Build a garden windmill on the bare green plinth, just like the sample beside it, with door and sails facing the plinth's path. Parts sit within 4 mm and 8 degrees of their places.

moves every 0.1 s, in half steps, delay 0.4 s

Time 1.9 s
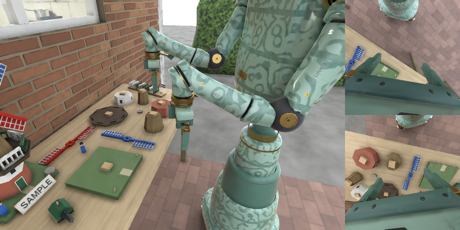C531 R477591475499600500512501401110e546558467 L508603384501600499513499401110e573566361

hold
R507502511 L505510504
R516506527 L511524510500498500485
R530510548 L521546520500496500500
R545516568 L532568530500494500469
R555520580 L539582534501492503500
R560522584e545530542 L538584536501494503500
R547516562e540526558 L529564527502496501500
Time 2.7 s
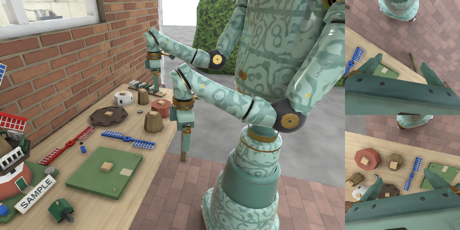C531 R479592479499600500512500401110e548559468 L509607386501600499514499401095e574566361

R520506528e525518570 L513528511
Re514510577
Re509504575 L500498500
R501500498e506498570
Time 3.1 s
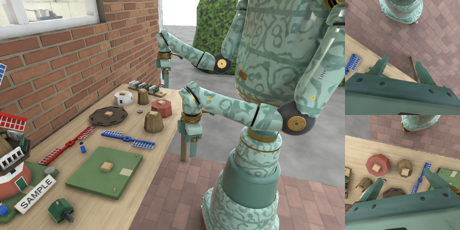C531 R491596496499600500512500401110e556565475 L517624393501600500518499402074e580568361

Re504496565
R518506516e519498561 L505508504500500500503
R546514545498500499500e548506552 L509524510500498500500
R569520563e571512532 L511526510499498502496
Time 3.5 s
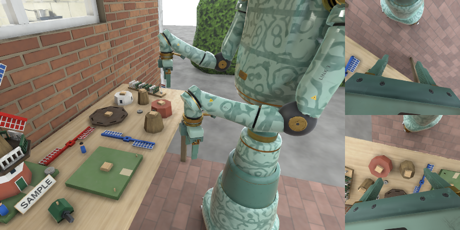C531 R492596497499600501512501401110e560567490 L518626394500600500519500402074e581569360

R582522563e581512517 L508512507
R588522553e587510506
R593522538e592508495
R599522519e597504482
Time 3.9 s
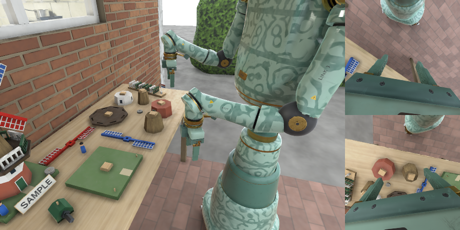C531 R499599504499600500513501401110e566567503 L519630395500600500520500402076e582569361

R602520498
R601518483501500498500
R601518471e596486440
R598520465e596478433
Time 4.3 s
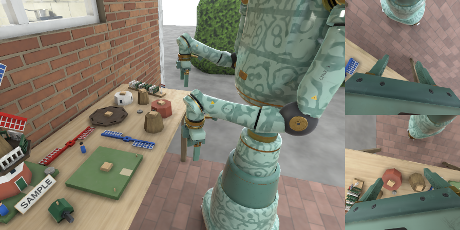C531 R518603514499600500513500401110e585570505 L519630396500600500520500402073e582569361

R596522465e598466447
R582524471e586462470
R555524481e559468486
R531520489e533480496 L500500500
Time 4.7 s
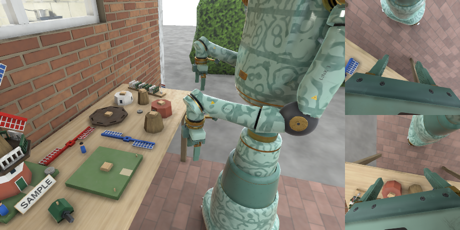C531 R540608510499600500513500401110e607569494 L520630396500600500520500402073e582569361

hold
hold
hold
hold
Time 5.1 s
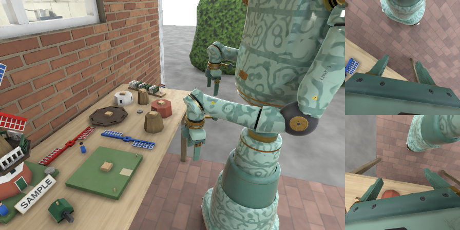C531 R555613504500600500513500401110e625561486 L520630396499600500520500402073e582569361

Re502500511
Re506496532
Re509494543
hold
hold
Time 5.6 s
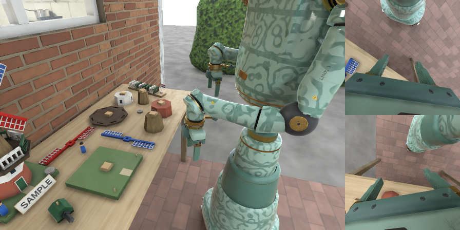C531 R556613504500600500513500401110e626560486 L520630396499600500520500402073e582569361

hold
hold
B502498495
B506496486
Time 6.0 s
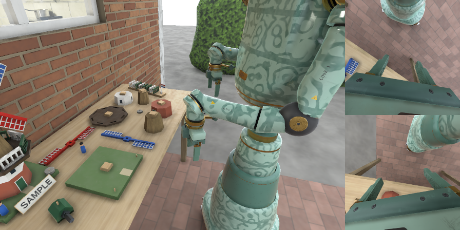C531 R556613504500600500513500401110e628560492 L520630396499600500520500402073e582569361

B511493477
B516489468
B519486459
B523484450
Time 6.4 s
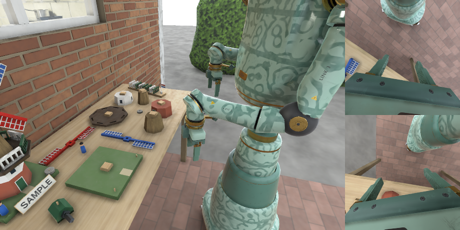C531 R556613504500600500512500401110e628560492 L519630396499600500519500402073e582569361

R502500501 B526481442
B529478437
B532476431
B533475426
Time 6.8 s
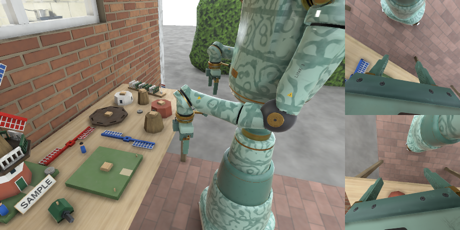C531 R556613512500600500503500400110e627560493 L510630407499600500510500401073e569569367

B535474423
B536473422
B536472420
B535473422
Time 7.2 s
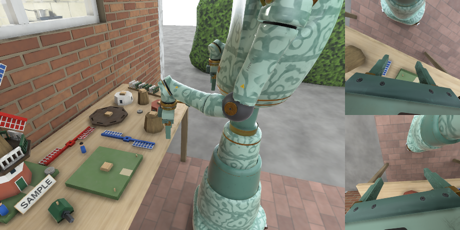C531 R560613527500600500484500401110e625559495 L494630433500600500491500400073e544569382

B535473423
B533474426
B532476430
B530478435
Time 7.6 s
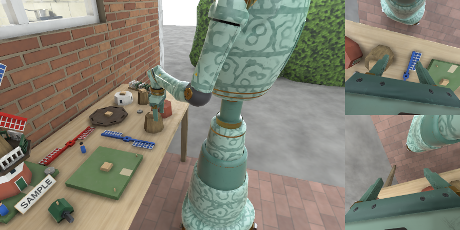C531 R567613544500600500461500408110e624559497 L482630468500600500468500405073e519569407

B527480441
B523483449
B520486456
B517489464
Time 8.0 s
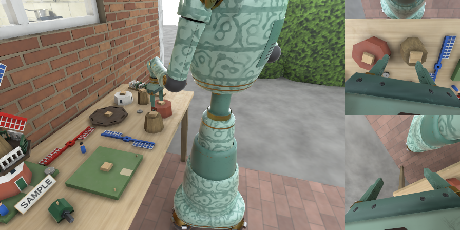C531 R579613558500600500441500419110e623559500 L478630504500600500448500415073e500569436

B512492474
B507495485
B503497494
hold
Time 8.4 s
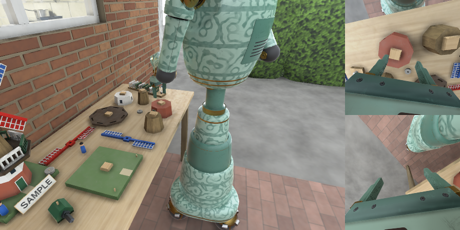C531 R589613567500600500429500429110e623559502 L481630529500600500435500424073e491569458

hold
hold
hold
hold
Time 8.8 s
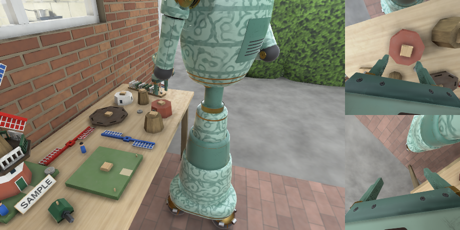C531 R592613569500600500426500433110e623559503 L482630538500600500431500428073e489569466

hold
hold
L497512495
L495524490500498500500
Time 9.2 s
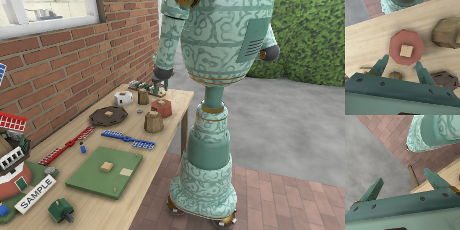C531 R592613569500600500426500433110e623559503 L482630537500600501431500428073e489569466

L496538486
L496550486498498499500
L495554490498496499500
L497550495
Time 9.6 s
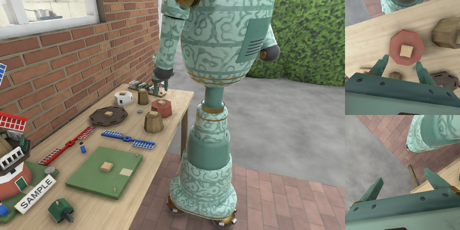C531 R592613569500600500426500433110e623559503 L482631537500600500431500428073e489569466

L501542498
L500528500
L500514500
hold
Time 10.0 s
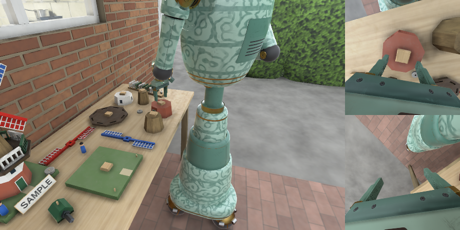C531 R592613569500600500426500433110e623559503 L481641534500600499432499426073e488569465

hold
L498500499500500500460
L500500500500500500460
L500498500500500500460
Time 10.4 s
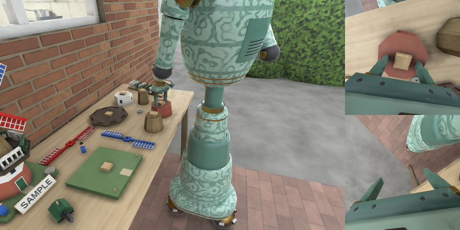C531 R592613569500600500426500433110e623559503 L481648534500600499432500426073e488569467

L501498498500500500461
hold
hold
hold
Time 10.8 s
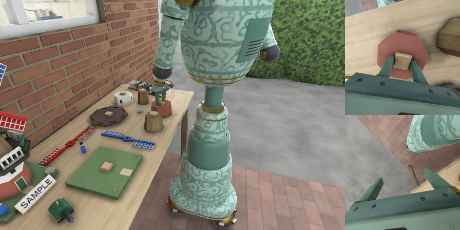C531 R592613569500600500426500433110e623559503 L481648534500600499432500426039e488569467

hold
L501498503
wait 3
L500478500500496500500
L501454498500490500500
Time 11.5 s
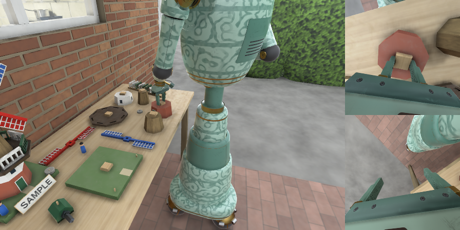C531 R592613569500600500426500433110e623559503 L481648534500600499432500426040e488569467

L498426493500480500500
L497404484500470500500
L492396472500464500500e526508467
L486400459500464500500
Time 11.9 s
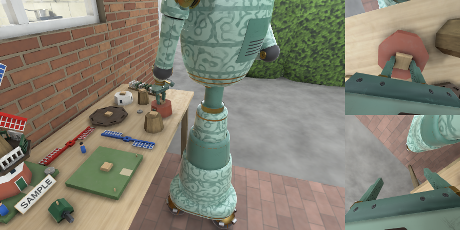C531 R592613569500600500426500433110e623560503 L481645534500600499434500425040e489569467

L479414442499464502500
L476426427499464502500
L472442413500464500500
L469456405500462500500
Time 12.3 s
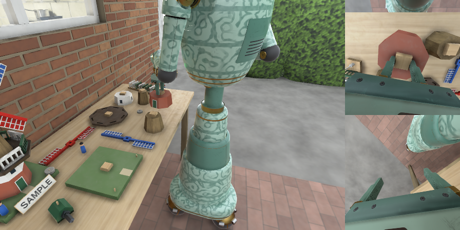C531 R592613569500600500426500433110e623560503 L480625529501600499453500412040e493570460

L468472401497462501500
L467482396497464501500e524490434
L466492394500464500500
L466498394500464500500
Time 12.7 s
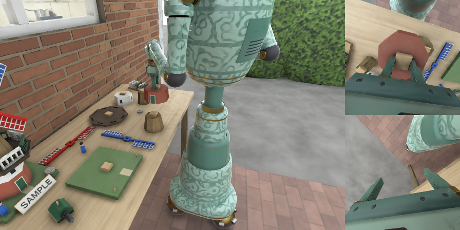C531 R592613569500600500426500433110e623560503 L475611513500600500478500402040e503572451

L467504396498464499500
L467508396497464501500
L469514399497464501500
L467516396497464501500
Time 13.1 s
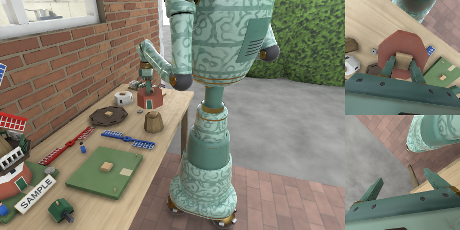C531 R592613569500600500426500433110e623559503 L468608491501600501506501400040e508569436

L469518397500464500500
L469520399500464500500
L468520401498464499500
L469520399497464501500
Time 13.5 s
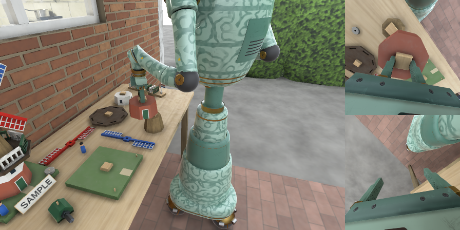C531 R592613569500600500426500433110e623559503 L460611468500600500533500406040e513564422

L471522399497466501500
L471524399500464500500
L470524401500464500500
L468524401498464499500
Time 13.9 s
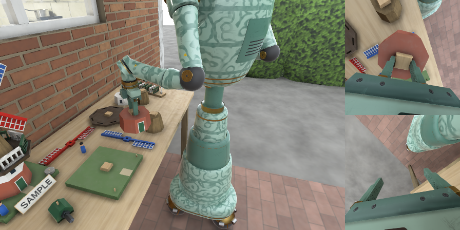C531 R592613569500600500426500433110e623559503 L453615446500600500557500418040e516559413

L470526401498464499500
L469528403500464500500
L471532406500466500500
L472536413498466499500
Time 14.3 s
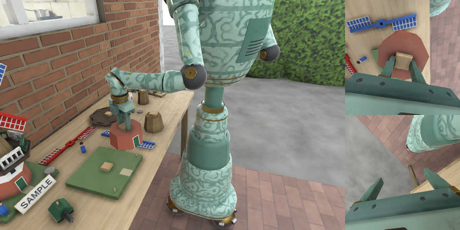C531 R592613569500600500426500433110e623559503 L447621424500600501577500436040e517556409

L481534437498474499500
L487528462498482499500
L494514485
L501504498500498500500
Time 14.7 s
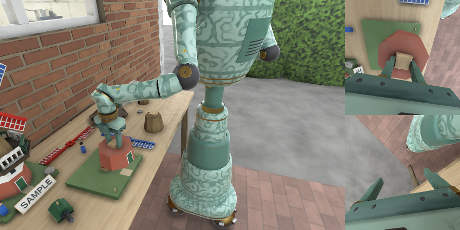C531 R592613569500600500426500433110e623559503 L440628403500600501591500459040e511555407

hold
hold
hold
hold
